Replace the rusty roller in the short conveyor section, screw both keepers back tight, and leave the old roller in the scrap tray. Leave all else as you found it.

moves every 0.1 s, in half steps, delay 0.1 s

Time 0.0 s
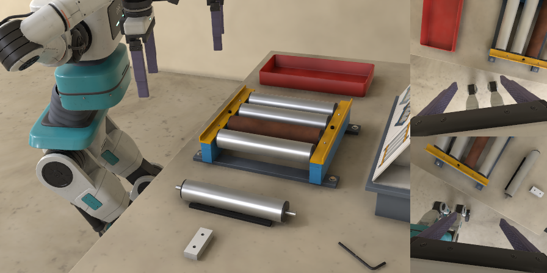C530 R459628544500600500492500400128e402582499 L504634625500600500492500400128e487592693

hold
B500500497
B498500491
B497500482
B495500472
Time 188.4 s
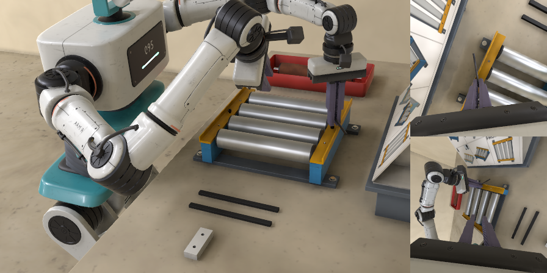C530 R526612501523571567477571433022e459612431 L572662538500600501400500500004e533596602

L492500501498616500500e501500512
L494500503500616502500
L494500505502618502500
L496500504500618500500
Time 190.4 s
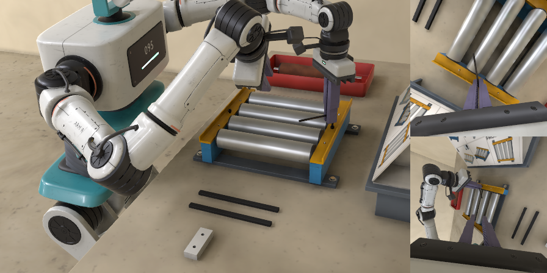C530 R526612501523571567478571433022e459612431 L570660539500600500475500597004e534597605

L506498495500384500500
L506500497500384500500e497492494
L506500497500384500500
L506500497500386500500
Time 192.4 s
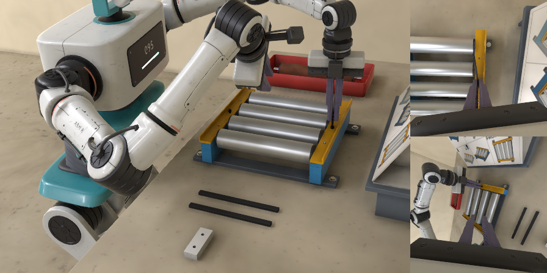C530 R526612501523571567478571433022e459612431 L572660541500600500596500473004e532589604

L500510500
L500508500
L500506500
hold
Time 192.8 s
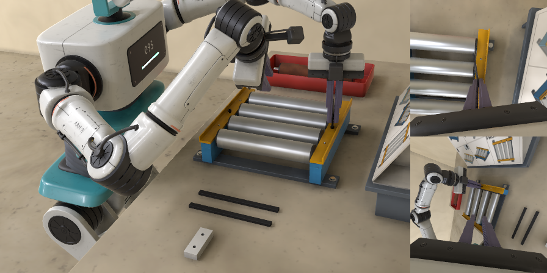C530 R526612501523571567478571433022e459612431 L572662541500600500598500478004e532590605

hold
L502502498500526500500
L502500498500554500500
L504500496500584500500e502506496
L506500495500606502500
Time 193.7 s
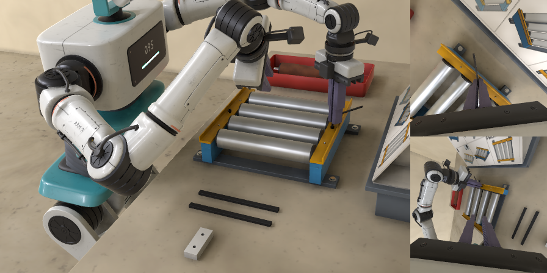C530 R526612501523571567477571433022e459612430 L573662540500600500532500405004e533593603

L499500492500618500500e501508494
L497500492500616500500e502508496
L495500492500616500500e500506500
L493500495500618500500e502508502
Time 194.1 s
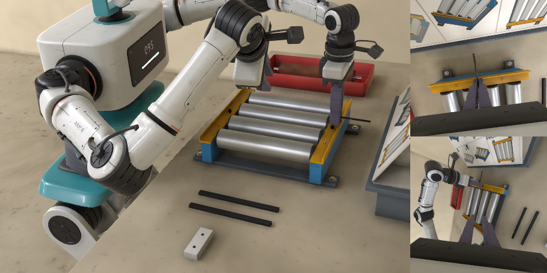C530 R526612501523571567478571433022e459612431 L573662538500600501446501416004e533594602

L493500495500618502500
L494500497498616502500e502506502
L492500499498616500500
L492500501498618500500
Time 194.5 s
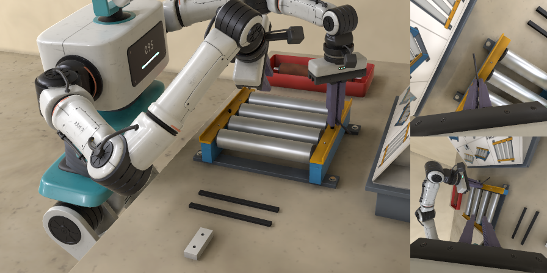C530 R526612501523571567478571433022e459612431 L572662538500600501401500488004e533596602

L492500501500618502500e501504506
L494500503500612500500e502500504
L496500502500592500500
L496500502500566500500
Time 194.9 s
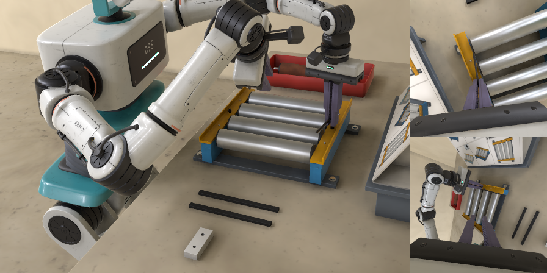C530 R526612501523571567478571433022e459612431 L570662538500600500427500568004e534597604

L498494500
L500490498500494500500
L502488498498466500500
L502496498500446500500e498492496
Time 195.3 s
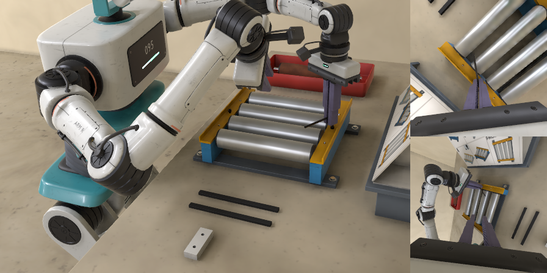C530 R526612501523571567477571433022e459612430 L570661538500600500447500585004e534597604

L504500498500432500500
L504500498500424500500
L506500497500422500500
L506500499500422500500e499494492
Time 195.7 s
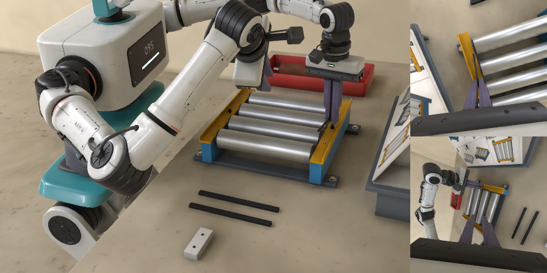C530 R526612501523571567477571433022e459612431 L571660538500600500414500550004e534596603

L504500500500428500500
L502500500500440500500
L502504500500464500500
L502506500
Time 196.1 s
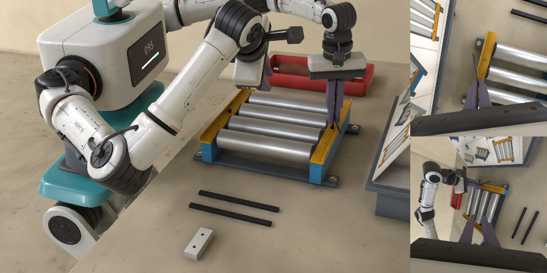C530 R526612501523571567478571433022e459612431 L572660537500600500400500504004e533596602

L500508500
L498510500
L500508500
hold
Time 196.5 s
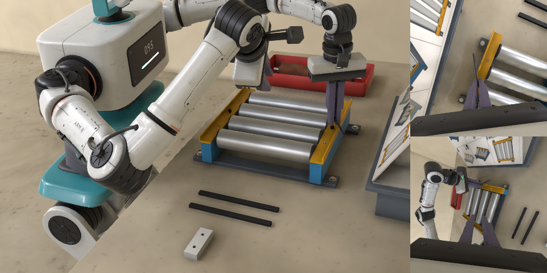C530 R526612501523571567478571433022e459612431 L572662538501600501400501494004e533596602

hold
L498502498500526500500
L496500498500554500500e500498502
L496500500498576502500
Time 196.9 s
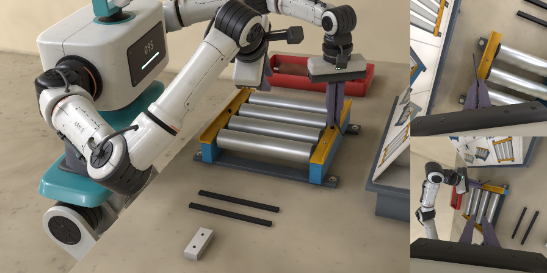C530 R526612501523571567478571433022e459612431 L572662538501600501400501501004e534597602

L494500501498590502500
L494500501500594500500e501502506
L494500503500596500500
L496500502500596500500
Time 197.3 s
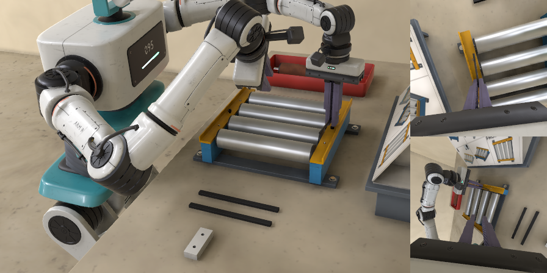C530 R526612501523571567477571433022e459612431 L571662538500600500415500553004e534597603

L496500504498596500500e503502508
L498500504498598500500
L498500504500596500500
L498500504500582500500
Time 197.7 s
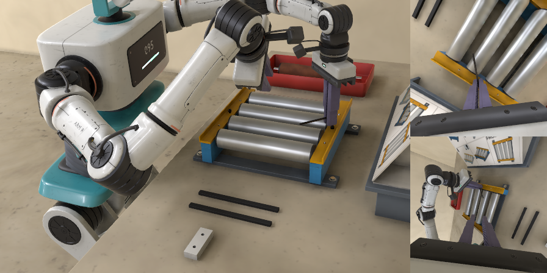C530 R526612501523571567477571433022e459612431 L570662539500600500480500598004e534598605

L500500502500566500500e499498506
L500500502500540500500
hold
L500500500498506500500
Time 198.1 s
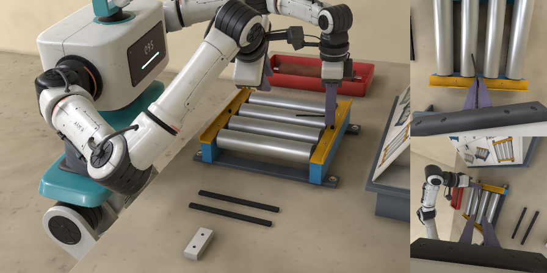C530 R526612501523571567478571433022e459612431 L570662540500600500526500597004e534598605

hold
L500500498498500500500
L500500498500484500500
L500498496500468500500
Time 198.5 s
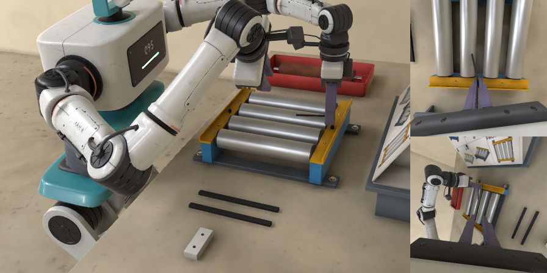C530 R526612501523571567478571433022e459612431 L570662540500600500526500597004e534598606

L500492498500474500500
L500484498
L500480498
L500478502500498500500
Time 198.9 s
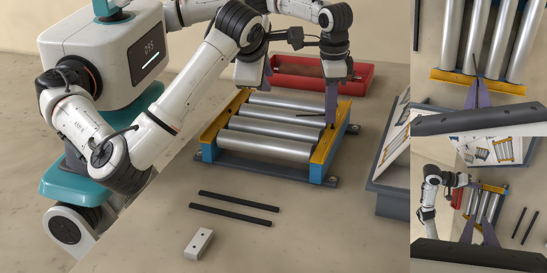C530 R526612501523571567477571433022e459612431 L570660539500600500510500599004e534598605

L498468502500486500500
L492458505500468500500
L479460510500442500500e496472517
L468470518500420500500e495472531
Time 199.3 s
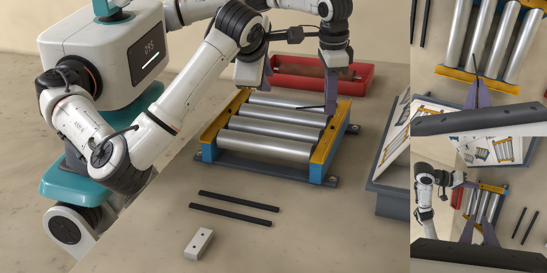C530 R526612501523571567477571433022e459612431 L569654540500600500499500600004e533594606

L456482525500406500500e495480545
L445492528500400502500e493484551
L441496530500396502500e493486549
L441494530500396502500e491484545
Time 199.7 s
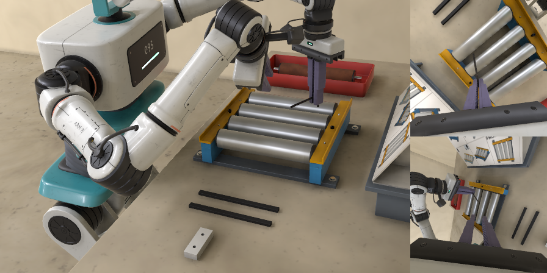C530 R526612501523571567477571433022e459612431 L560649545501600500437501577004e532589615

L439496531500396502500e489482543
L441496530500394502500e487482544
L441494530500394502500e486482540
L441494530500396502500e484478536
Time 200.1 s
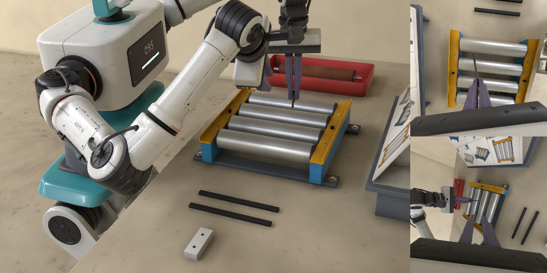C530 R526612501523571567478571433022e459612431 L547648551501600500400501509004e530586625

L441494530500396502500e482478536
L441494530500396502500e482480534
L441496530500396502500e480478534
L441496530500396502500e477476533
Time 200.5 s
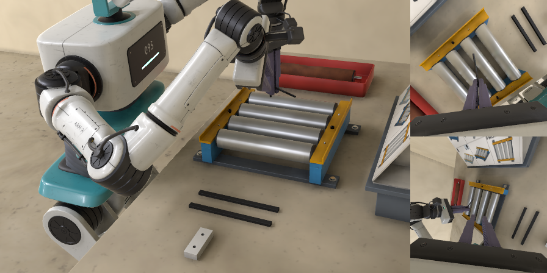C530 R526612501523571567478571433022e459612431 L536647558501600500417501444004e526581633

L441494530500394502500e475476533
L441494528498394502500e475476531
L441494530500396502500e473476531
L443496530500396502500e471476527
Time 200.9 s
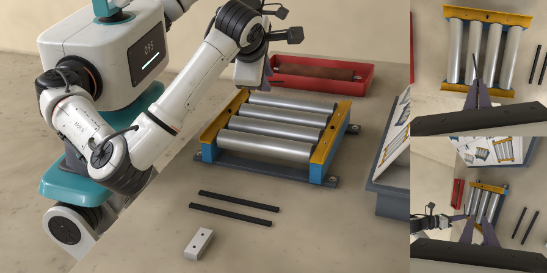C530 R526612501523571567478571433022e459612431 L521646565501600500492500400004e521575640

L450504525500400502500e474478523
L460510520500408500500
L475514513500428500500
L488514505500452502500
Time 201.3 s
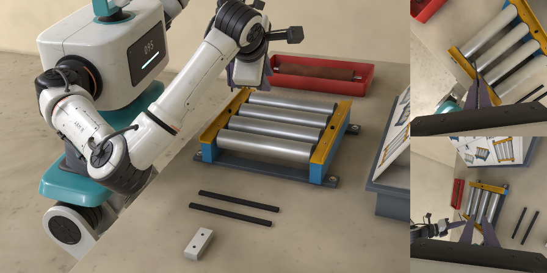C530 R526612501523571567478571433022e459612431 L511646570500600500554500416004e515570645

L496510502500474502500
hold
hold
hold
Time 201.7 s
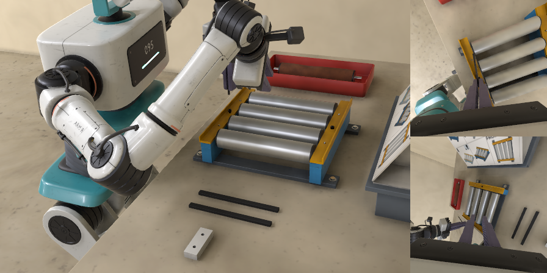C530 R526612501523571567477571433022e459612430 L509649572499600500578501437004e515570646

hold
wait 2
L500504498
L500510498
L498522500
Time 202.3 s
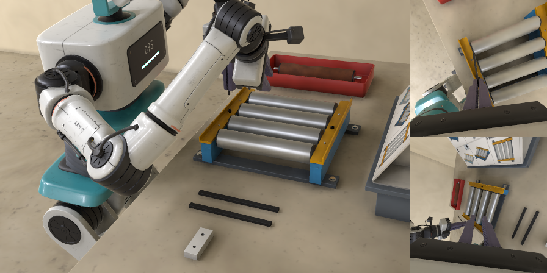C530 R526612501523571567477571433022e459612430 L509649572500600500578500437004e515570646

L500532500
L500536500
L500536500
L500530500
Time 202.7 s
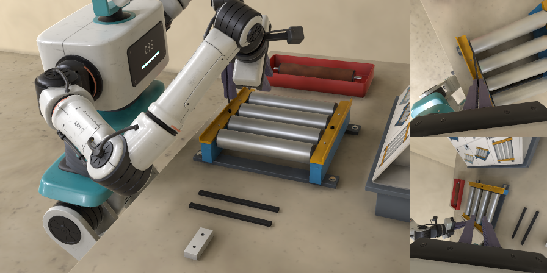C530 R526612501523571567477571433022e459612430 L509656572499600500578501437004e517572645

L500522500e502500496
L500516500e500498498
L500510500
L500506500
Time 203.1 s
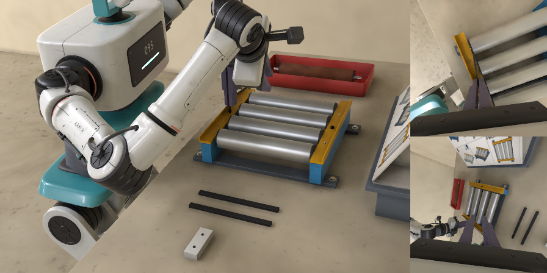C530 R526612501523571567477571433022e459612431 L509660572500600500578500437004e518573644

L500504500
hold
hold
L500502498500526500500
L502500496500554500500
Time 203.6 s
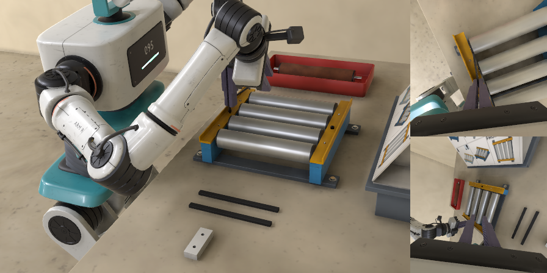C530 R526612501523571567478571433022e459612431 L509661572500600500578500437004e518573643

L502500496500582500500
L501500494498602500500e510518499
L501500492498610502500
L499500492500612502500
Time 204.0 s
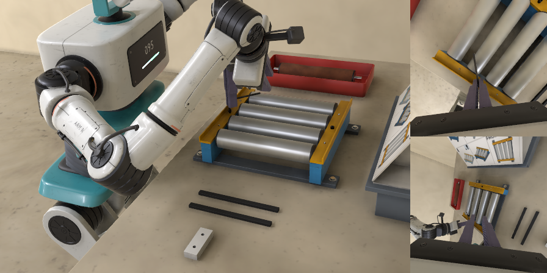C530 R526612501523571567477571433022e459612431 L509661571500600500521500402004e520577643

L499500492500612500500e510516495
L497500492500612500500e508512495
L495500492500612500500e510514495
L495500494500612500500e510516497
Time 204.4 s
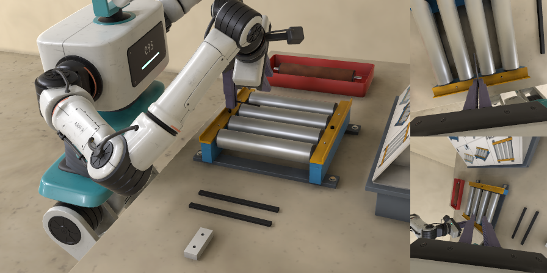C530 R526612501523571567477571433022e459612431 L509661569500600501449501414004e522580642

L493500495498612502500
L494500497500612502500
L494500499500612500500e506514499
L492500499498612500500
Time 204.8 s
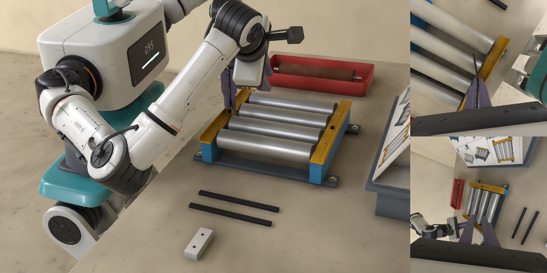C530 R526612501523571567477571433022e459612431 L508661569500600501402500481004e525584641

L494500501498612500500
L494500503500612500500e502512502
L494500503500612500500
L494500505500612500500
